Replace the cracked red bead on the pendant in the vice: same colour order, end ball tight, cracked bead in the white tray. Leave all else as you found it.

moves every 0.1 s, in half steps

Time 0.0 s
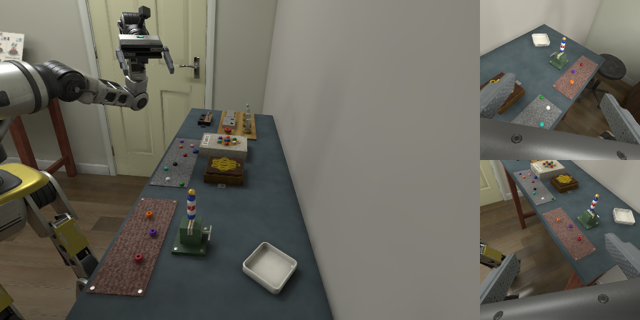C529 R410545307548552571588473460110e333567258 L438537431544548424413503451110e398577498

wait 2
L501498502
L504496502499500498500
L505494504498500497500
L506492505496500495500e508508494
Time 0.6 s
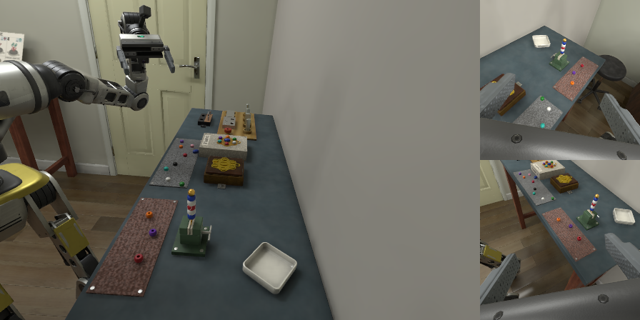C529 R410545307548552571588473460110e333567258 L439537431545547424413504451110e398577498

L509490508496500495500e514510492
L512486509495500494500e515508491
L513484507494502492500e517508489
L515482509492502493500e519510488
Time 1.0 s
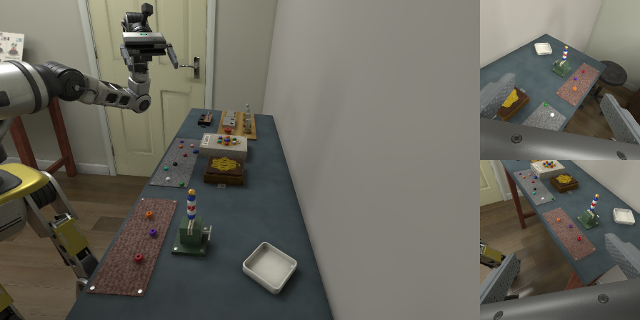C529 R410545307548552571588473460110e333567258 L441534433546543422413506451110e402579496

L517480512491502492500e517510486
L518478514493500491500e522510486
L518478514491502489500e523508484
L520476512491502489500e526508482
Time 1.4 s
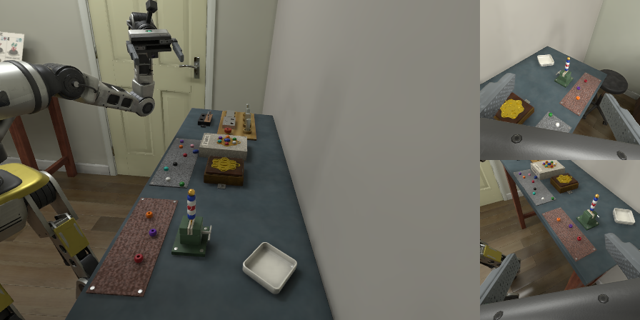C529 R410545307548552571588473460110e333567258 L445529436548534419413509452110e406581493

L521474511493502488500e531504481
L523472510492504486500e533506477
L526472508492506486500e536504475
L531474504493508485500e541502471
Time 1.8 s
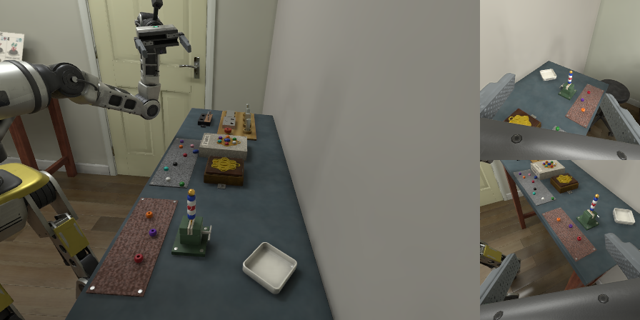C529 R410545307548552571588473460110e333567258 L449524438548525416412514454110e413581489

L534478499496510485500e544500468
L542486485499516486500e546498464
L549496469502522483500e548498458
L554510453506528482500e547500453
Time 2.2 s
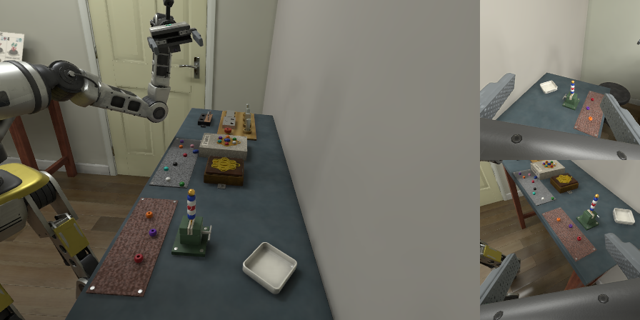C529 R409545307548552571588473460110e333567258 L459520435540518410410524465110e423581481

L552522437511532481500e545498450
L549530423515534481500e543496448
L545534412517536479500e542492447
L538536402517538476500e540492444
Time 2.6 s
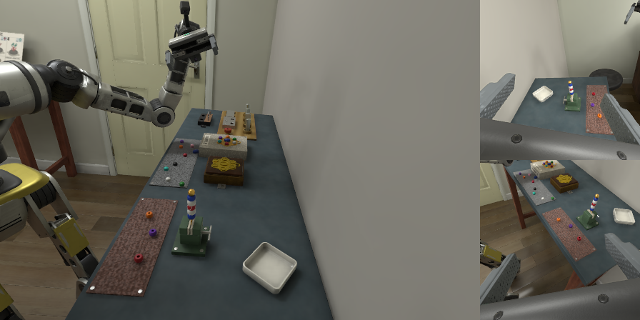C529 R410545307548552571588473460110e333567258 L470526419518524405409540492110e433580470

L530538395519540475500e538486445
L521540390519542472500e537480443
L512540389519542472500e533480441
L505542389519542470500e531474443
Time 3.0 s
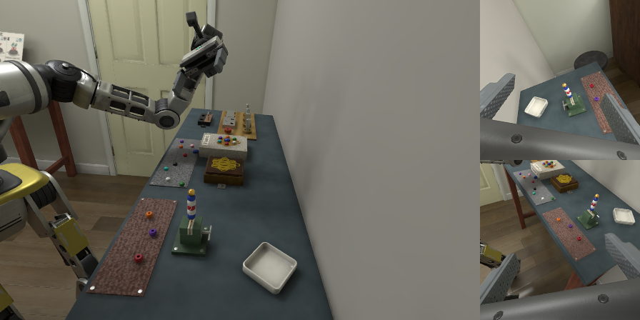C529 R410545307548552571588473460110e333567258 L475534395494536407421556526110e441576457

L498544390521542468500e528468445
L492544395521542468500e525464445
L487544401520542467500e524460446
L486546410521542466500e519460447
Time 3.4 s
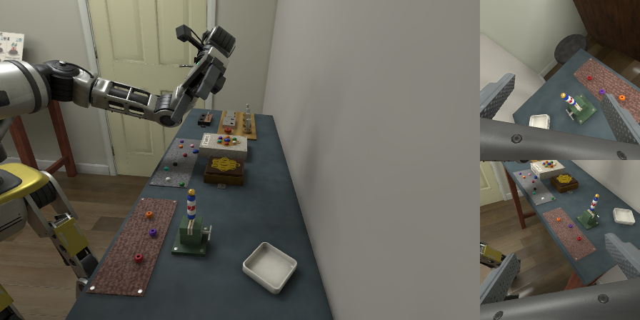C529 R410545307548552571588473460110e333567258 L473544372476553419449565557110e447568445

L486546420523542467500e515458445
L486546430523542467500e512454450
L486546440523540467500e509454453
L490544452523538467500e505454458
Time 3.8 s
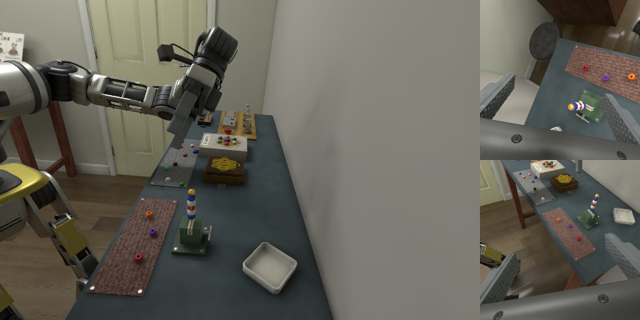C529 R410545307548552571588473460110e333567258 L470553358469570436482562576110e450558434

L495542461524536469500e502454460
L501538472522534470500e502454460
L504532479523532472500e496458462
L509526485522530473500e496454465
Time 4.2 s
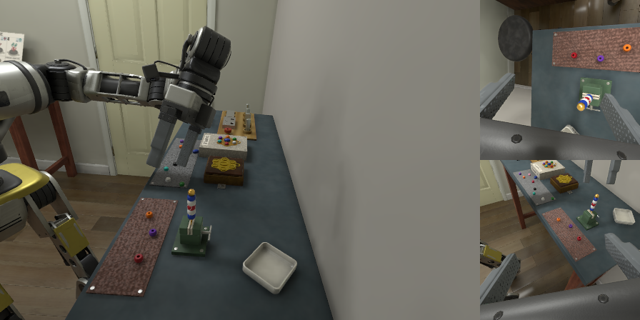C529 R410545307548552571588473460110e333567258 L470562350474588460521545587110e450548425

L512524493522526476500e495456471
L517518499521524478500e492462473
L518514504521522478500e492466473
L518508506520520480500e491468479
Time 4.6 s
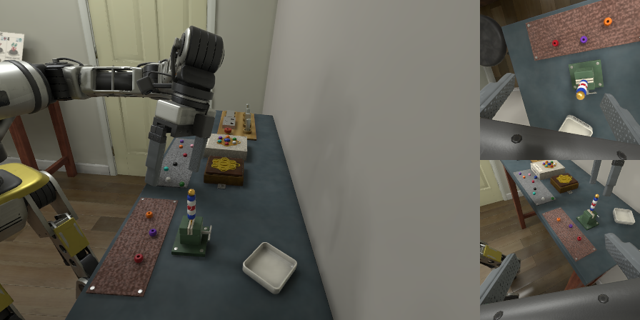C529 R410545307548552571588473460110e333567258 L473566349484597479544526586110e448540419

L519504508518518481500e491472482
L520500510516514485500e491474482
L517498509513512487500e493476485
L515498509513510490500e491480489
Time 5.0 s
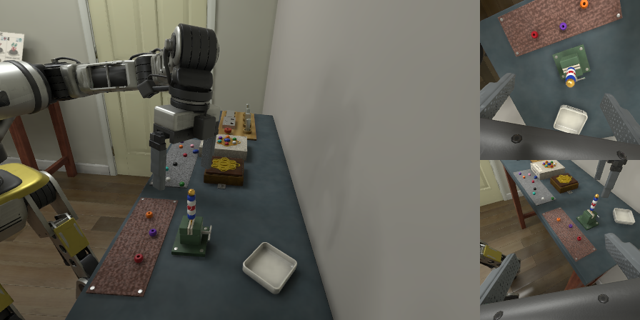C529 R410545307548552571588473460110e333567258 L477567351494600493556509583110e446534415

L513496510511508491500
L511496507509506493500
L508498504506506495500
L505498504
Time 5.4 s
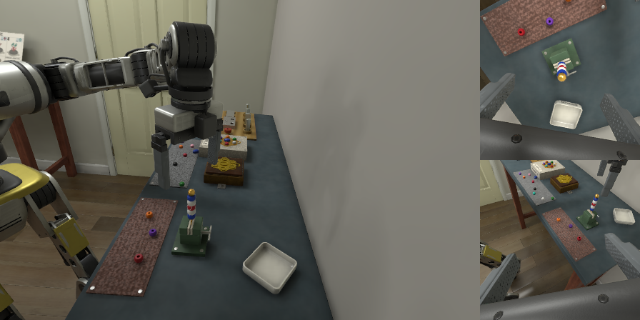C529 R410545307548552571588473460110e333567258 L479566353499600499560501580110e445532413

L502498503500500497500
hold
L500500500500500500500
hold
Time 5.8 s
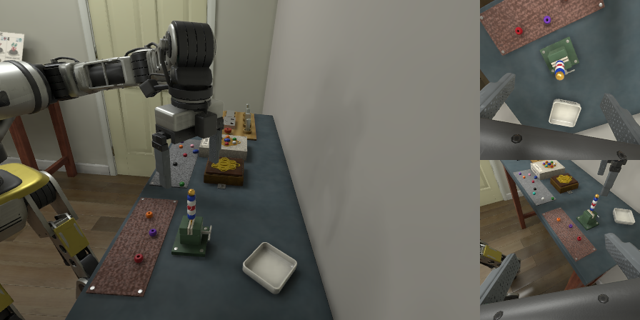C529 R410545307548552571588473460110e333567258 L480566353500600500560500580110e445532413

L499502498500500500460
L499508498500500500460
L500516500500500500460
L501526502500500500460
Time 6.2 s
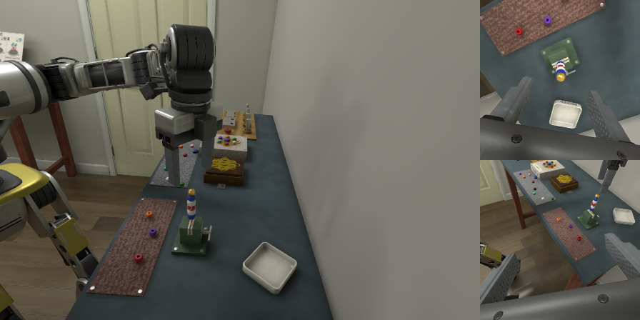C529 R410545307548552571588473460110e333567258 L480568353500600500561500579061e445533413

L500534503500500500467
L498536501
L500536500
L500532500
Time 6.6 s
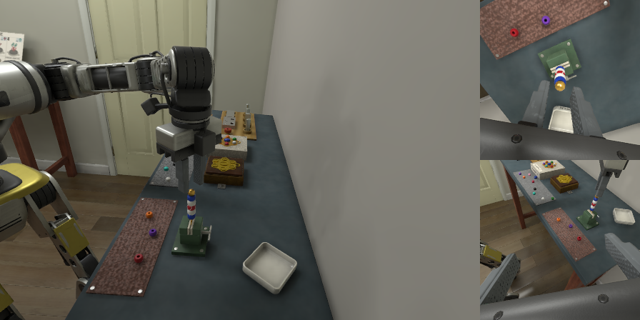C529 R410545307548552571588473460110e333567258 L480575353500600500561500579028e447536416

L500524500
L498514501
L500506500
hold
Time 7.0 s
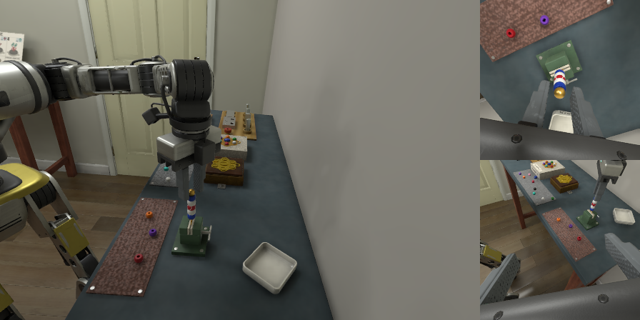C529 R410545307548552571588473460110e333567258 L480579353500600500561500580028e447538416

L500500500500500500480
hold
hold
hold
L500498500500500500494
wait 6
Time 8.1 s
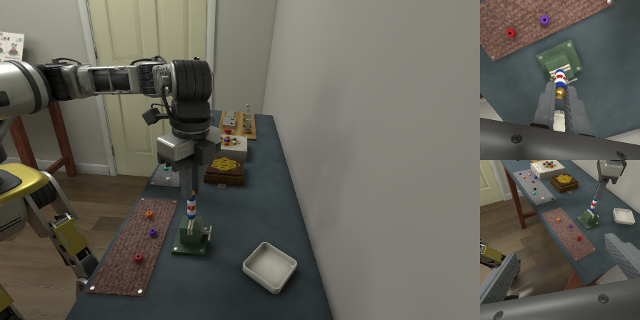C529 R410545307548552571588473460110e333567258 L480579353500600500561500580013e447538416

L500496500500470500500
L500496500500440500500
L500496500500414500500
L500496500500400500500
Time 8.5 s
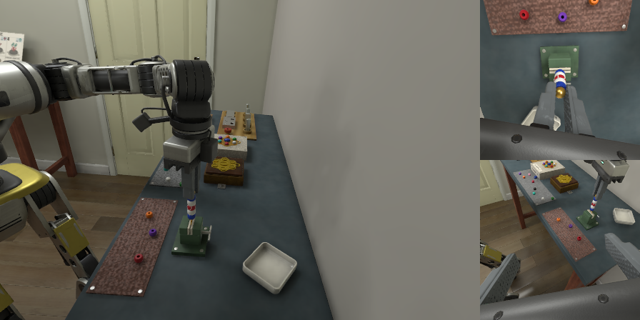C529 R410545307548552571588473460110e333567258 L480579353500600500517500599012e447538416

L500496500500392500500
L500496500500390500500
L500496500499390498500
L500496500499390498500
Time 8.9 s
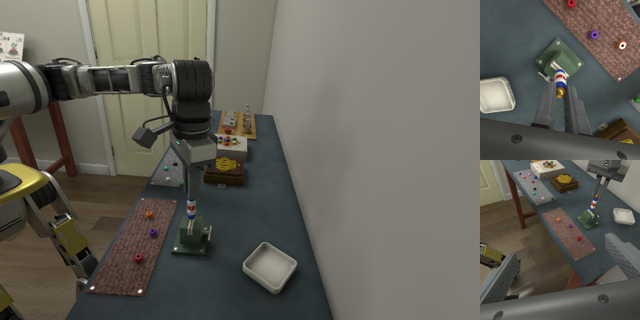C529 R410545307548552571588473460110e333567258 L480579353500600500441500580012e447538416

L500496500500390500500
L500496500500392500500e497488502
L500496500500392500500
L500496500500390500500
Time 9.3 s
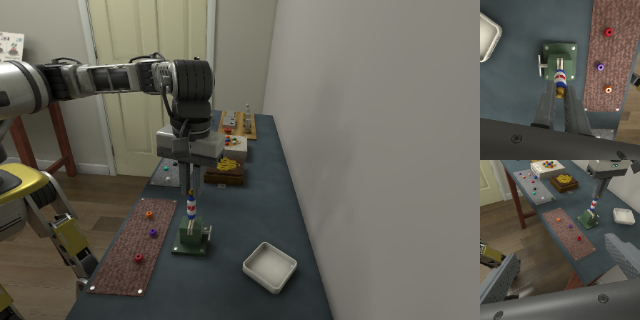C529 R410545307548552571588473460110e333567258 L480579353500600500401500513012e447537416

L500496500499390498500
L500496500500390500500
L500498500500392500500
L500498500500392500500
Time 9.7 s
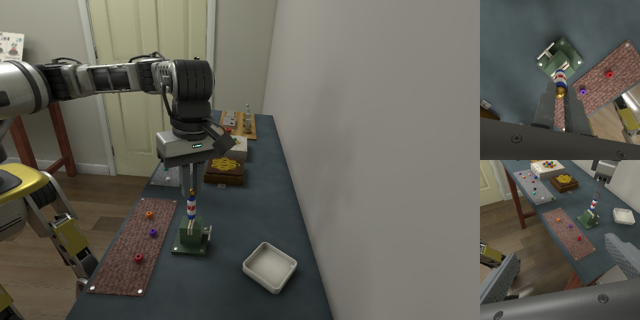C529 R410545307548552571588473460110e333567258 L480579353500600500422500437012e447536416

L500498500500390500500
L500496500500390500500
L500498500500390500500
L500498500500390500500
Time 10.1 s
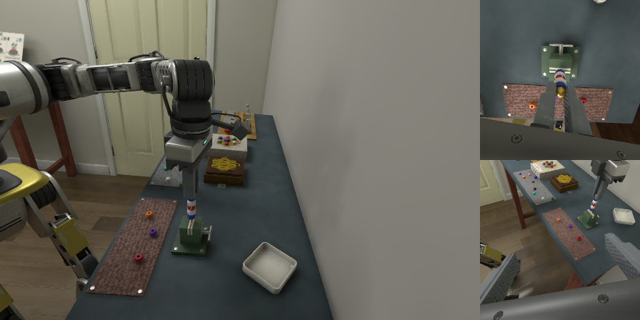C529 R410545307548552571588473460110e333567258 L480579353500600500492500400012e447536417

L500498500500392500500
L500496500500392500500
L500496500500390500500
L500498500500390500500
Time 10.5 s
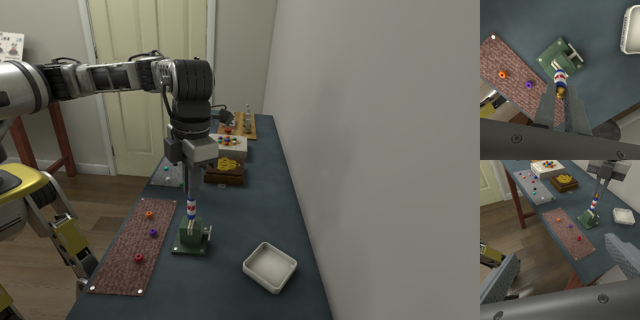C529 R410545307548552571588473460110e333567258 L480578353500600500559500419012e447535417

L500496500500392500500
L500496500500394500500
L500496500500406500500
L500498500500424500510
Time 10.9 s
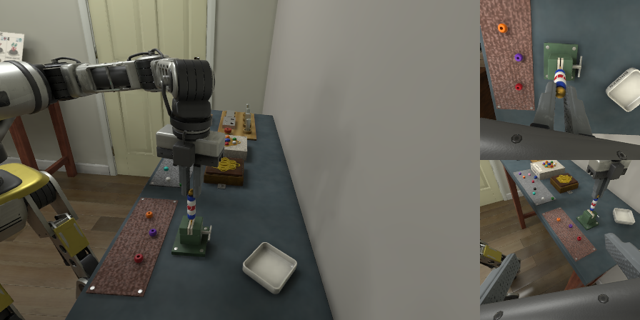C529 R410545307548552571588473460110e333567258 L480578353500600500598500482012e447535417

L500498500500456500508
hold
hold
L500500500500506500500
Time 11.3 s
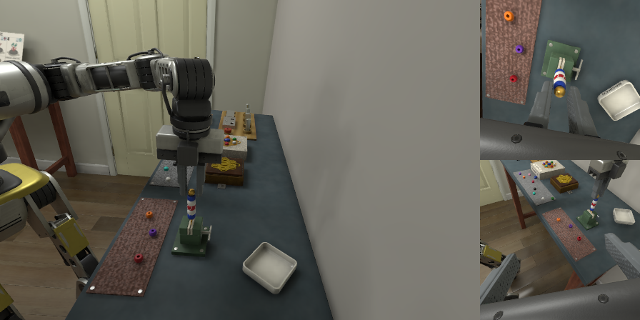C529 R410545307548552571588473460110e333567258 L480578353500600500600500501020e447534417

L500500500500530500500
L500500500500560500500
L500502500500586500500
L500500500502602499500
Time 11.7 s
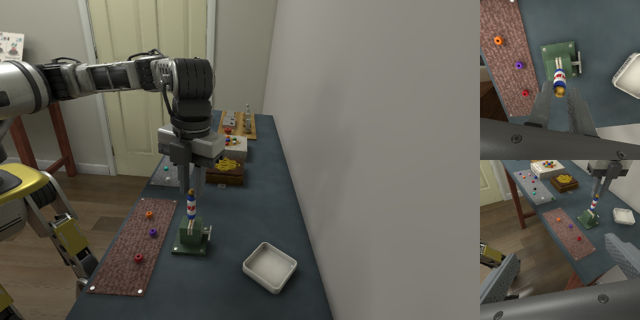C529 R410545307548552571588473460110e333567258 L480578353500600500589500454020e447535417

L500500500502610499500
L498500501500612500500
L500500500500612500500
L500500500500612500500
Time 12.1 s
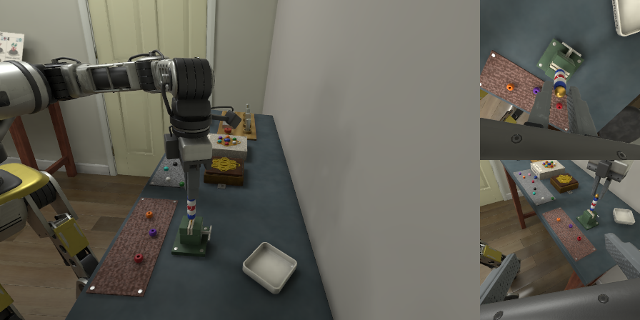C529 R410545307548552571588473460110e333567258 L480578353500600500526500403020e447535417

L500500500500612500500
L500502500500612500500
L500500500500612500500
L500500500500612500500
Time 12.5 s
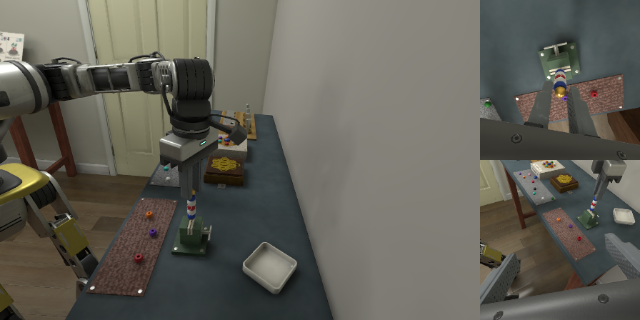C529 R410545307548552571588473460110e333567258 L480578353500600500446500416020e447536416

L500500500500612500500
L500500500500612500500
L500500500500612500500
L500500500500610500500
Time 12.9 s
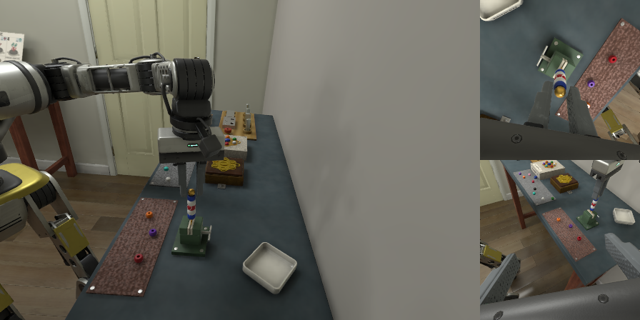C529 R410545307548552571588473460110e333567258 L480578353500600500402500482020e447537416

L500500500500610500500
L500500500500612500500
L500500500500612500500
L500500500500612500500
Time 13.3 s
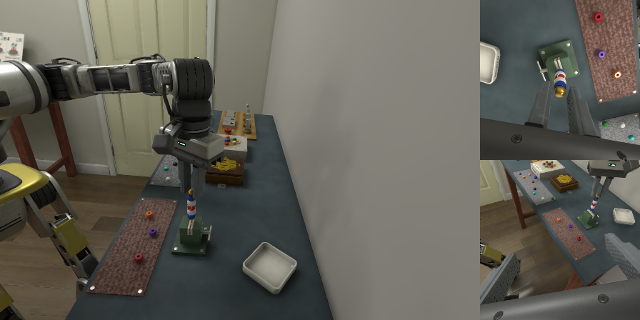C529 R410545307548552571588473460110e333567258 L480578353500600500420500560020e447537416

L500500500500612500500
L500500500500612500500
L500500500500612500500
L500500500500612500500
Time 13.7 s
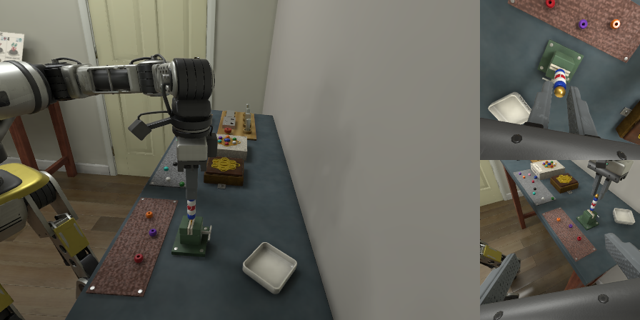C529 R410545307548552571588473460110e333567258 L480578353500600500490500600020e447538416

L500500500500612500500
L500500500500608500500
L500500500500596500500
L500500500500576500500
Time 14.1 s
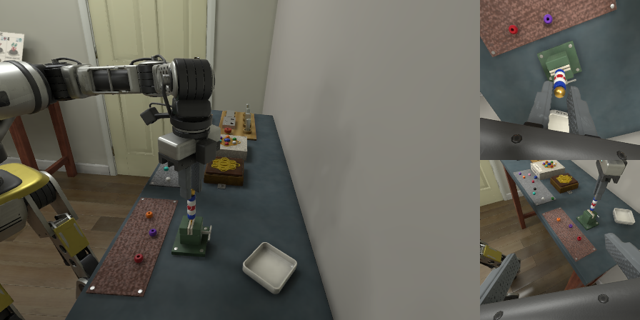C529 R410545307548552571588473460110e333567258 L480578353500600500555500584020e447538416

L500500500500544500500
hold
hold
L500500500500500500490
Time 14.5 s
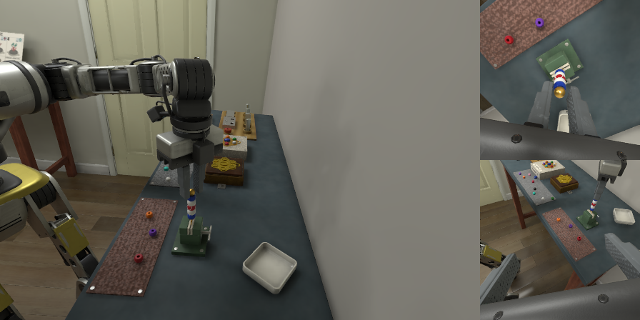C529 R410545307548552571588473460110e333567258 L480578353500600500570500571020e447538416

hold
hold
hold
hold
L500500500500500500497
hold
L500500500500500500497
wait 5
L500502500
hold
hold
L500502500500470500500
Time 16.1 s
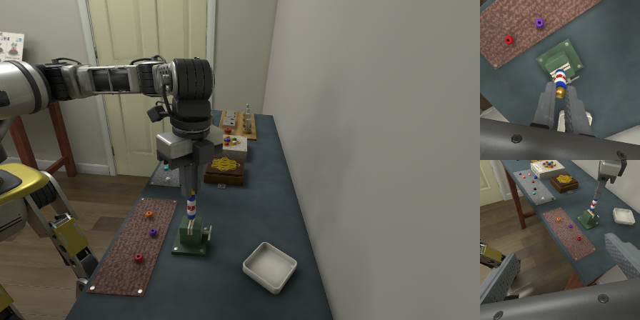C529 R410545307548552571588473460110e333567258 L480578353500600500569500573013e447538416

L500502500500438500500
L500502500500412500500
L500502500500396500500
L500502500500388500500
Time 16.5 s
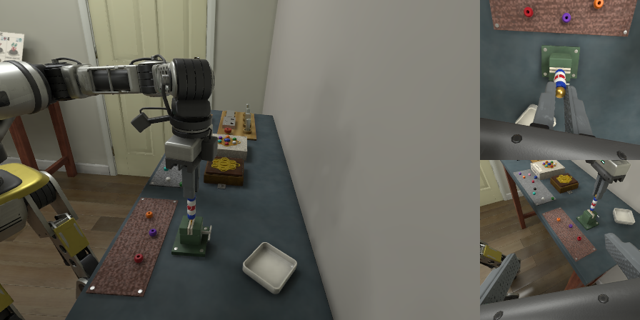C529 R410545307548552571588473460110e333567258 L480578353500600500508500600013e447538416

L500502500500386500500
L500502500500388500500
L500502500500388500500
L500502500500388500500
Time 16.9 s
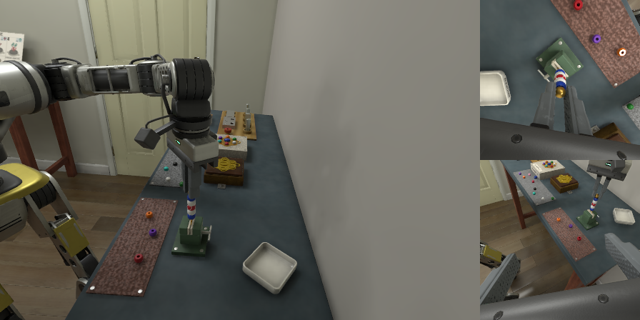C529 R410545307548552571588473460110e333567258 L480578353500600500432500573013e447538416

L500502500500388500500
L500502500500388500500
L500502500500388500500
L500502500500388500500
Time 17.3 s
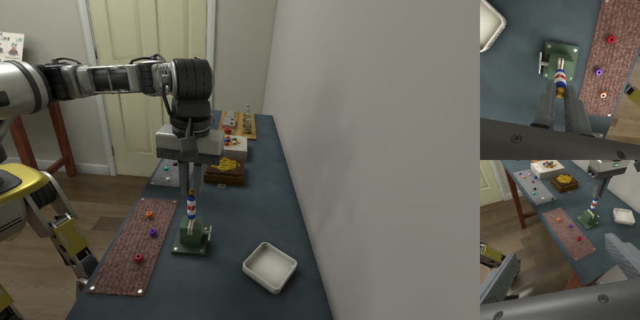C529 R410545307548552571588473460110e333567258 L480578353500600500400500499013e447537416

L500502500500388500500e498490504
L500502500500388500500
L500502500500388500500
L500502500500388500500
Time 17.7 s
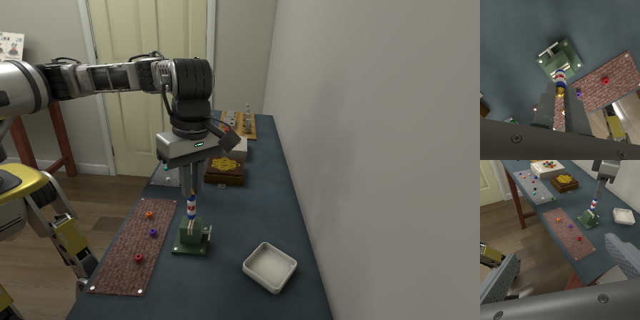C529 R410545307548552571588473460110e333567258 L480578353500600500433500426013e447536416

L500502500500388500500
L500502500500388500500
L500502500500388500500
L500502500500388500500
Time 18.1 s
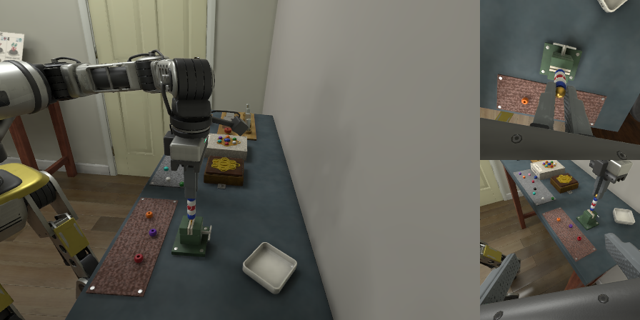C529 R410545307548552571588473460110e333567258 L480578353500600500509500400013e447535416

L500502500500388500500
L500502500500388500500
L500502500500388500500
L500502500500388500500
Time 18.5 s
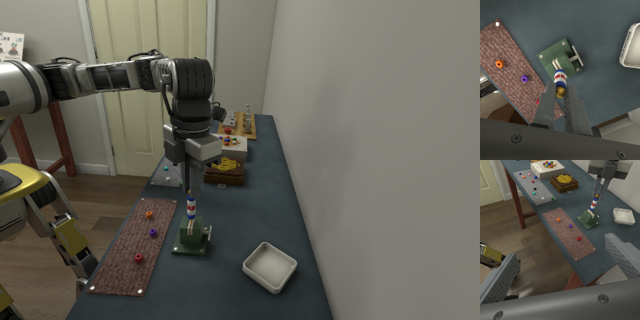C529 R409545307548552571588473460110e333567258 L480578353500600500573500432013e447535416

L500502500500392500500
L500502500500404500500
L500502500500424500507
L500502500500456500500
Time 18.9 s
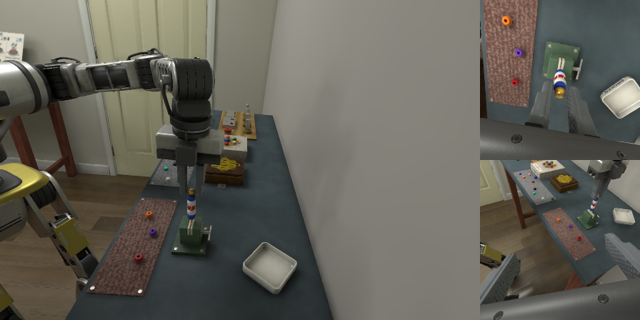C529 R410545307548552571588473460110e333567258 L480578353500600500600500499020e447534416

hold
hold
L500498500500504500500
L500498500500530500500
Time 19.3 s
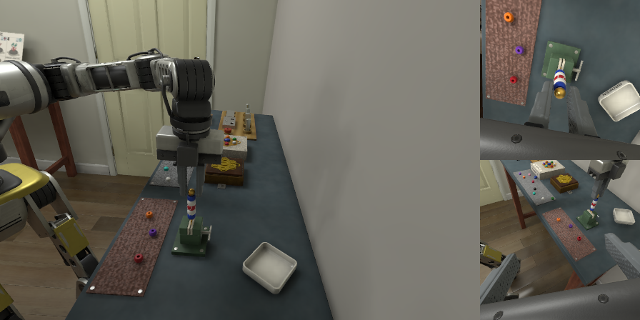C529 R410545307548552571588473460110e333567258 L480578353500600500600500498020e447534417

L500498500499560498500
L500500500500586500500
L500500500500602500500
L500500500500610500500
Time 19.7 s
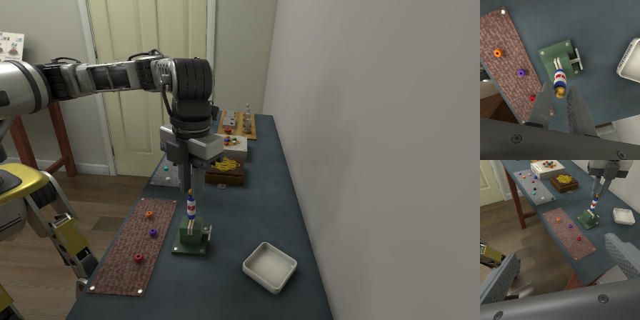C529 R410545307548552571588473460110e333567258 L480578353500600500578500437020e447535417

L500500500500612500500
L500502500500612500500
L500502500500612500500
L500500500500612500500
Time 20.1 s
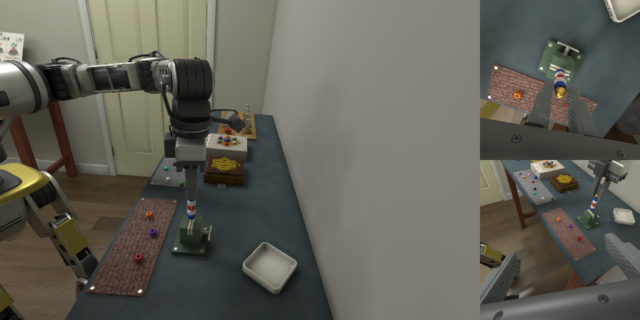C529 R410545307548552571588473460110e333567258 L480578353500600500506500400020e447536417

L500500500500612500500
L500500500500612500500
L500500500500612500500
L499500498499612498500
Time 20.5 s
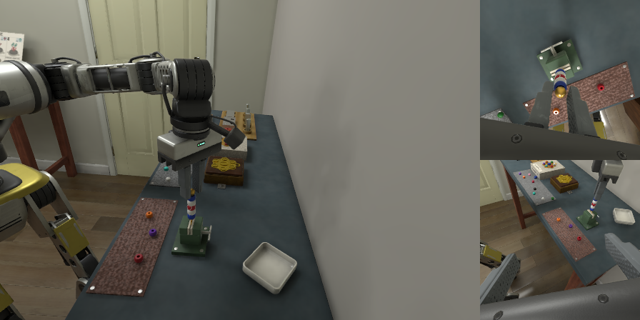C529 R410545307548552571588473460110e333567258 L480578353500600500431500428020e447536416

L499500498499612498500
L500500500500610500500
L501500502500610500500
L500500500500612500500
